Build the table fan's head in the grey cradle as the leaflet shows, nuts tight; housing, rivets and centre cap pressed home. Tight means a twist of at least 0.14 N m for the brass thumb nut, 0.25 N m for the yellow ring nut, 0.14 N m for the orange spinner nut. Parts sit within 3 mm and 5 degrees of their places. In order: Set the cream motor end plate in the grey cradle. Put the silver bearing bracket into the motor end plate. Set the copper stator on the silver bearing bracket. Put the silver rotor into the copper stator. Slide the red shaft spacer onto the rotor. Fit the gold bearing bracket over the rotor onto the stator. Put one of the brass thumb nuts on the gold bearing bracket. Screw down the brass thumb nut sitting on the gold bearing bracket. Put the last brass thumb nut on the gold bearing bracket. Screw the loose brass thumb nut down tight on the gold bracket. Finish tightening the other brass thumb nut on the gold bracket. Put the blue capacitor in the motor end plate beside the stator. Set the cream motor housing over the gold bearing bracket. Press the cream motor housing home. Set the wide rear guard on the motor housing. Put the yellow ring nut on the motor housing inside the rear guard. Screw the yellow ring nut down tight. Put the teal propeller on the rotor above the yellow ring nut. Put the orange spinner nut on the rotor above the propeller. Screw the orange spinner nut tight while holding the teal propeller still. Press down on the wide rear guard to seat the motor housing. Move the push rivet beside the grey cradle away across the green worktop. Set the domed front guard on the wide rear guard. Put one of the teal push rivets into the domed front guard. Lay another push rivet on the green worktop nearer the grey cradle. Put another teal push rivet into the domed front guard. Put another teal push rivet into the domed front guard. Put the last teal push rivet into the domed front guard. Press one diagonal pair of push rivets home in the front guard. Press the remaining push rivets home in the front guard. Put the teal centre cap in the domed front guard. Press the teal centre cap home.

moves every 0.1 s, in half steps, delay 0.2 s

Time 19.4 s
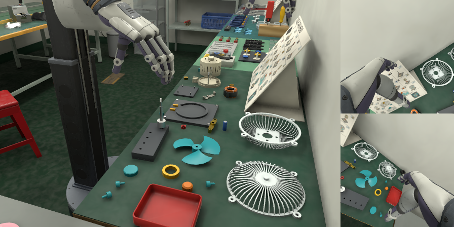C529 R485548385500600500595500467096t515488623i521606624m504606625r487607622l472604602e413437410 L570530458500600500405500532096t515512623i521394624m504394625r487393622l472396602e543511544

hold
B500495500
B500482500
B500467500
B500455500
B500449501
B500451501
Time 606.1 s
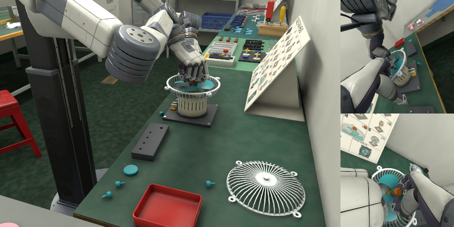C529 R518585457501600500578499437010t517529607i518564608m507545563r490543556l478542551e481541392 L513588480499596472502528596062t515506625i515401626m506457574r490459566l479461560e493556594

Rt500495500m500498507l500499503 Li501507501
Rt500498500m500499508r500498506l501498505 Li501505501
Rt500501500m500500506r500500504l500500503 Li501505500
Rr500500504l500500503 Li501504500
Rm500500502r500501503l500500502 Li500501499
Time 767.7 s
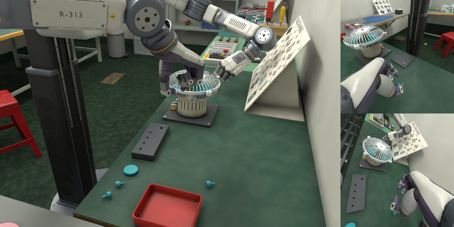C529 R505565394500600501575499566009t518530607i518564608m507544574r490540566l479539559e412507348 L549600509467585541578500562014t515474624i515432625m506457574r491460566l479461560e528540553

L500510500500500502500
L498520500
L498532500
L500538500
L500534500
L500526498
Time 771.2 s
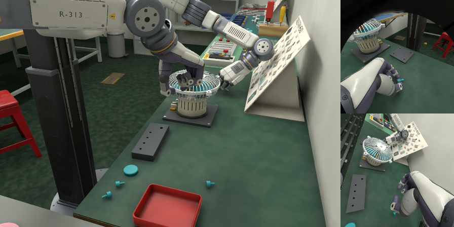C529 R505565394500600501575499566009t518530607i518564608m507544574r490540566l479539559e412507348 L549609509467585541578500562002t515466624i516441624m506456567r490459559l479460554e527544548

L494472497493502495500
L483464492487502489500
L472460485478504484500t501497499
L464460481472504481500t501496499i501504500
L462460480470504479500t501495498i501505499m500500499r500499500
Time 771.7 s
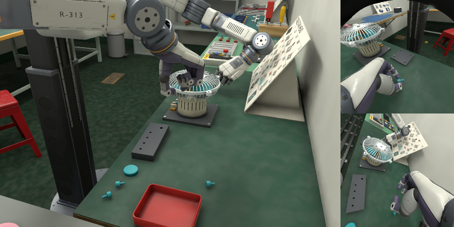C529 R505565394500600501575499566009t518530607i518564608m507544574r490540566l479539559e412507348 L547604508471588538579500561002t515466624i516441624m506456567r490459559l479460554e527543555

L460462478468504479500t501494498i501506498m500500498r500499499l500499499
L460462478466504477500t501493498i501507498m500500497r500499498
L460462480466506477500t501492498i501508498l500499498
L460464480466506479500t501491497i501509497m500499498r500499498
L460466478466506479500e475490553
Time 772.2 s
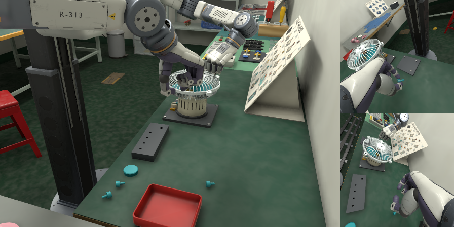C529 R505565394500600501575499566009t518530607i518564608m507544574r490540566l479539559e412507348 L539594502490599514582500558001t515465624i516441625m506456565r490458558l478459553e521541573

L462466478466504479500t501490497i501510497
L462466480468504481500
L462466480466504481500
L460466480466506479500
L460466480466506479500
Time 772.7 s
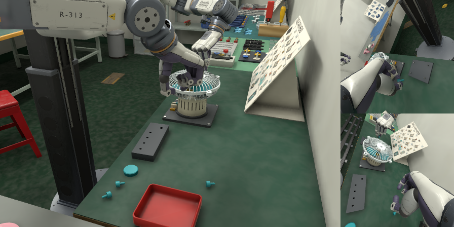C529 R505565394500600501575499566009t518530607i518564608m507544574r490540566l479539559e412507348 L529585495510598485584500554001t515465624i516442625m507455563r490457556l478459551e515539586

L462470478464506481500
L462474478464506481500
L462482480464506481500
L462488480464506481500t501491498i501508497
L462494478464504481500t501492498i501507497m500500499
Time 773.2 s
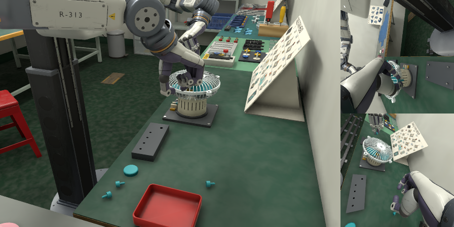C529 R505565394500600501575499566009t518530607i518564608m507544574r490540566l479539559e412507348 L520577488525586456587500550001t515465624i516442625m507455563r490457556l478459551e507538596

L462500478464504481500t501494498i501506498
L466504479466504483500t501496499i501503499m500500501
L470508481470504485500m500501503r500500501l501500501
L479508486479504488500r500501502l501501502
L487508493487502493500t500496499i500504499m500501503
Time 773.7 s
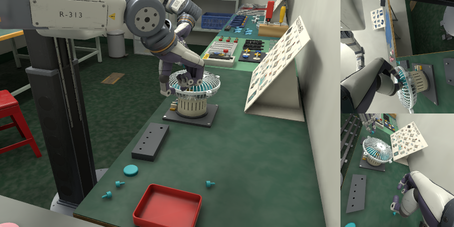C529 R505565394500600501575499566009t518530607i518564608m507544574r490540566l479539559e412507348 L511575482536563431589500546002t515465624i516442625m507455563r490457556l478459551e498540603

L496506496494502497500
L498504498
hold
hold
hold
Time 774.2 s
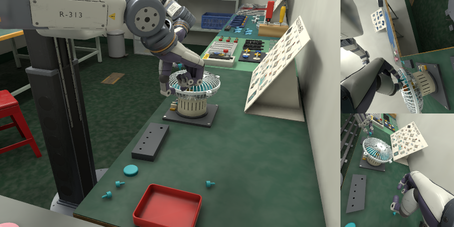C529 R505565394500600501575499566009t518530607i518564608m507544574r490540566l479539559e412507348 L508576479538553424590499544001t515465624i516441625m507456566r490458559l479460553e494542604

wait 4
L500486500
L504472502502498502500r500500501
L517462506506492503500t500499500i500501500r500500501
L529462509511484505500t500501500i500499500r500500499
L542472514515478509500t500503500i500497500r500500499
